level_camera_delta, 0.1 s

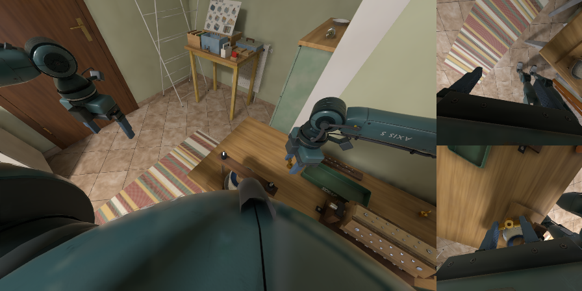R 244 421 253, 0 100 -1, -3 -1 -100, 43. L -327 327 313, 0 100 0, 98 0 -19, 110. Base. Camera 629, 0 79 62, 100 0 0

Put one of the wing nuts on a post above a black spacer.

R449491514500489501494 B500500500
